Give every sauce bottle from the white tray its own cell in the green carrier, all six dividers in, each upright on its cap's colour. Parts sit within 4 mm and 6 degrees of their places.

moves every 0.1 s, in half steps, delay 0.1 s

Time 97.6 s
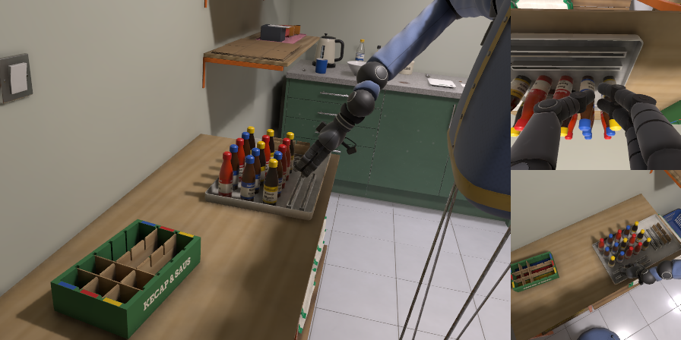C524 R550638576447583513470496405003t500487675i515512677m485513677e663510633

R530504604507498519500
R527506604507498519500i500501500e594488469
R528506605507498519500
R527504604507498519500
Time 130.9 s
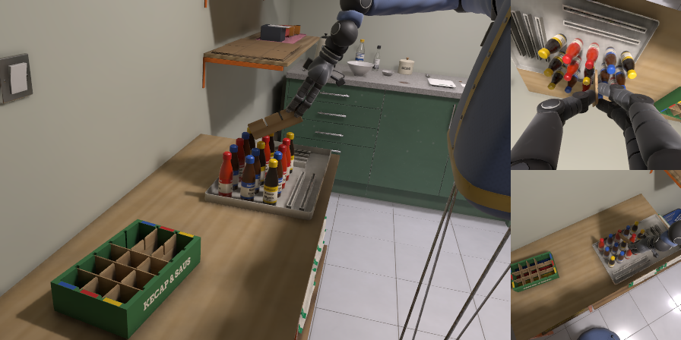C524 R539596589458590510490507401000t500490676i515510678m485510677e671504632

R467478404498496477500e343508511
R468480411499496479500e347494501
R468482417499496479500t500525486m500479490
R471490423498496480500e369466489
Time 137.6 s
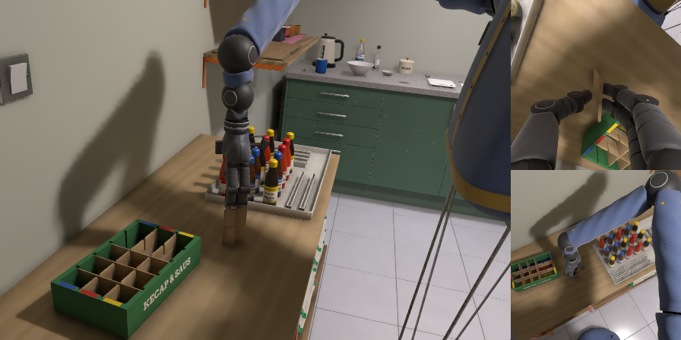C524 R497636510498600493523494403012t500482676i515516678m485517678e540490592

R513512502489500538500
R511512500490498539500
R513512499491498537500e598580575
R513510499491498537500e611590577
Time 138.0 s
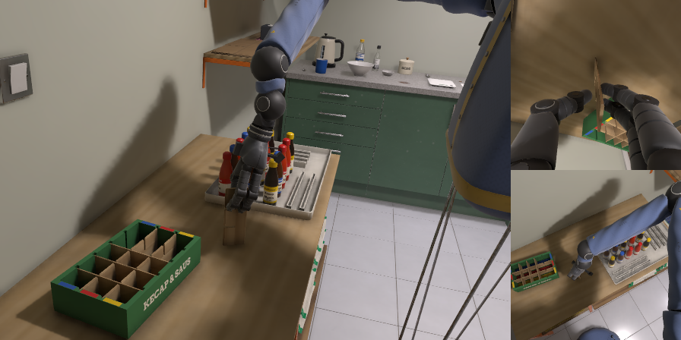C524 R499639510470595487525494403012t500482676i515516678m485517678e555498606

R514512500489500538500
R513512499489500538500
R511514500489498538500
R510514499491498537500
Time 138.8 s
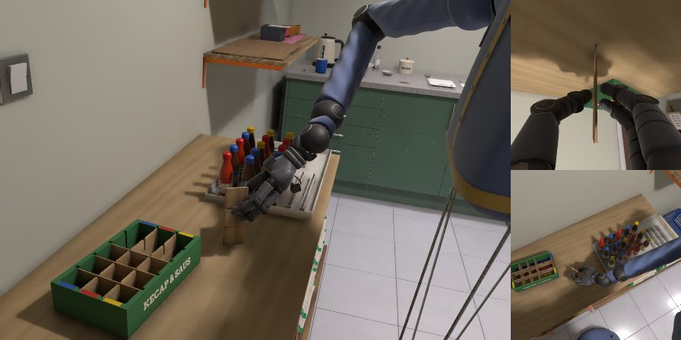C524 R502643510429566476528495404012t500482676i515516678m485517678e597532625

R508516500490500542500
R511518500490498542500
R511516500490498542500
R510518499490500542500e518580472
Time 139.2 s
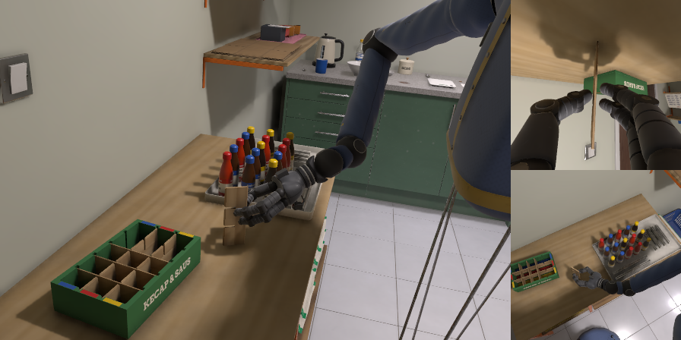C524 R504646511414543472530497405012t500482676i515516678m485517678e608549623

R510516499492500538500
R510512496493500531500
R507508496495500521500
hold
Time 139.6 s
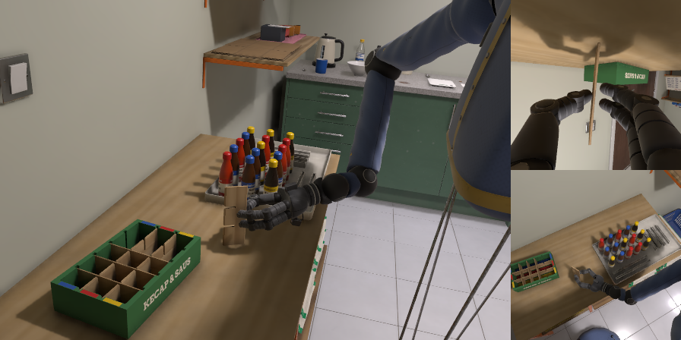C524 R505648512407520470530499405012t500482676i515516678m485517678e611563618

hold
hold
hold
R502498496
hold
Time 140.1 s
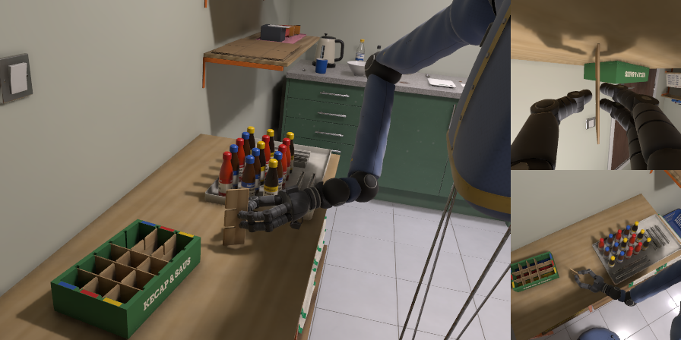C524 R505649512406517470530499405012t500482676i515516678m485517678e611565616

R506498497
R509498497
R511498497
R511498497t500503501i500497501m500495500
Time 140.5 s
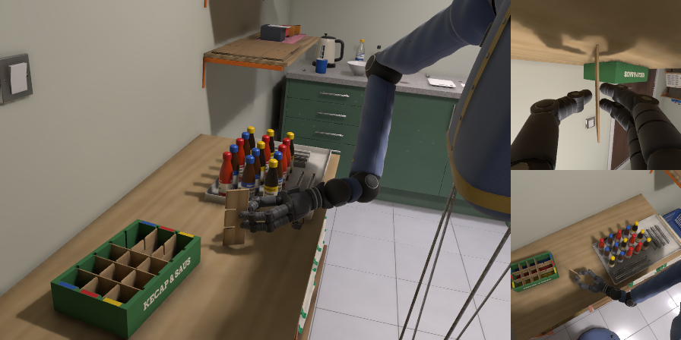C524 R506649512406517470530499405012t500482676i515516678m485517678e612566616

Rt500504501i500496501m500494500
R504500496t500504500i500495500m500494499
Rt500506500i500494500m500494500
Rt500506500i500494500m500495500
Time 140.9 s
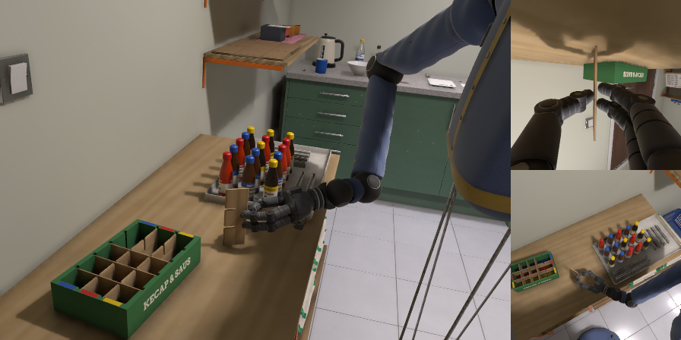C524 R508649511406517470530499405003t500486677i515512678m485511678e613566617

Rt500505498i500496498m500496498
Rt500515492i500489494m500488494
Rt500524485i500481489m500480489
Rt500526484i500480489m500479489
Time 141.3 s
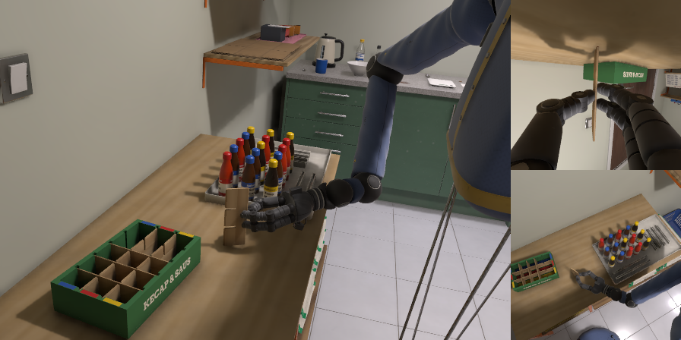C524 R508649511406517470530499405000t500489676i515510678m485510678e613566616

Rt500526485i500479489m500478489
R501498499i500479490m500479490
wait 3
R500474497502502496500
R499450496499504490500e504460521
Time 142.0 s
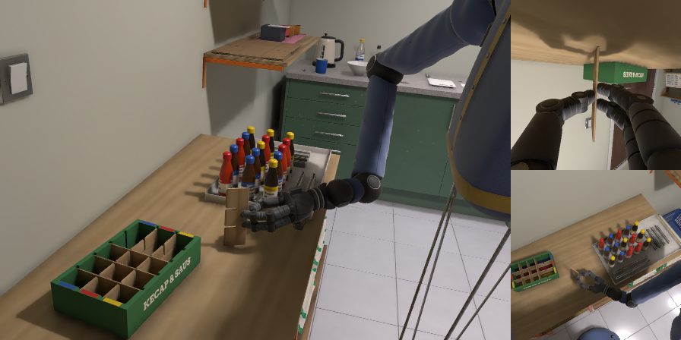C524 R508649512406517470530499405000t500489676i515509677m485509677e613566616

R489440491499506482500
R481444485498508474500
R472452479498508469500
R468458478500510465500
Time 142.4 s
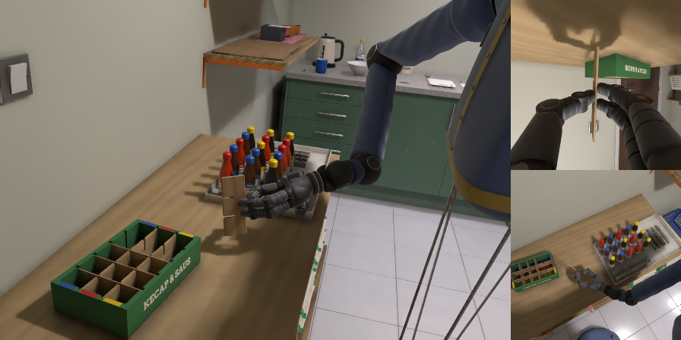C524 R505639510408529474525494403000t500489676i515509677m485509677e612557620

R465462478498510463500e446428513
R467464476498510463500
R471468481498510466500
R476472484498508472500
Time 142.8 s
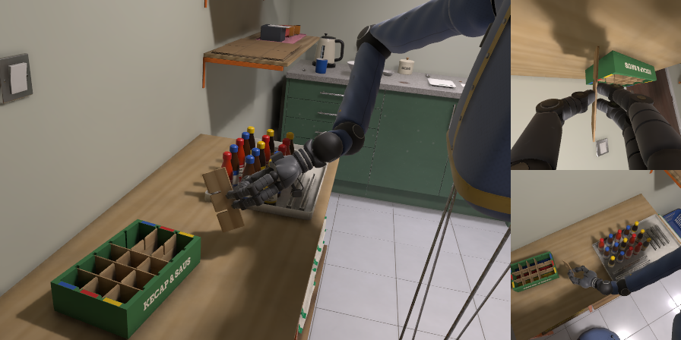C524 R498632506416551480515486402000t500489676i515509677m485509677e601545622

R481474485499506473500
R478476485499506473500
R475478485499508473500e411414479
R475480485499508473500e405414469
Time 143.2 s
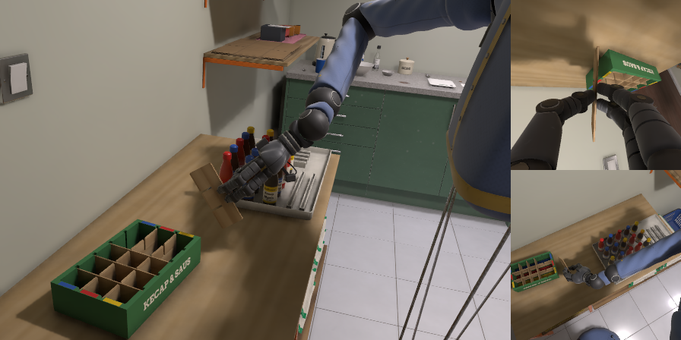C524 R493627503426565483507483402000t500489676i515509677m485509677e587529622

R469480482499508470500e394412457
R465484481498510466500
R461488476500512462500
R454490472500512459500
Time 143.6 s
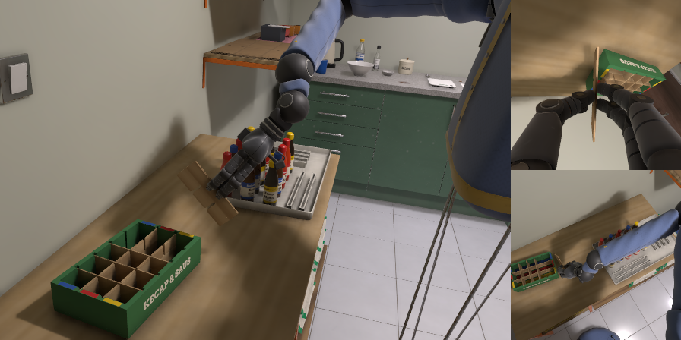C524 R487624500439578486497480402000t500489676i515509677m485509677e566513613

R449498469500512459500
R447504467498512460500
R447510465498512460500e419476423
R443514463500512462500
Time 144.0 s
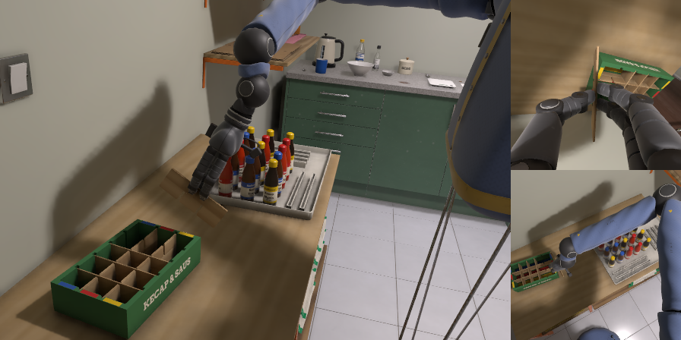C524 R476624494462592488484481403000t500489676i515509677m485509677e545503598

R440516463500512462500
R442520462498512463500
R440518463498512463500
R442520464498512463500
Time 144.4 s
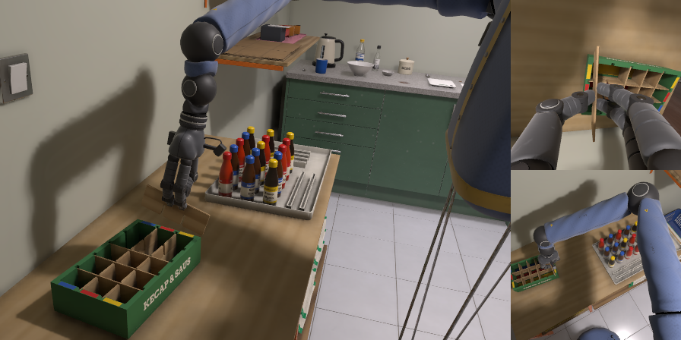C524 R464628487488599489471486405000t500489676i515509677m485509677e529502580

R450516468498510469500
R461512473498508477500
R476504484499506487500e472508450
R492500491t500525486m500478489
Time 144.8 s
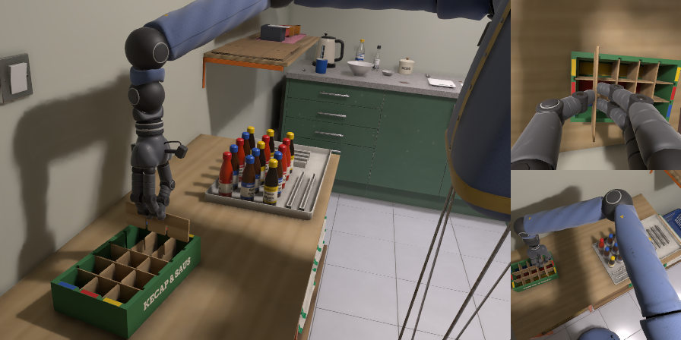C524 R453632481511599487461492408000t500489676i515509677m485509677e517507562

hold
hold
R501500499
R500502497499498501500
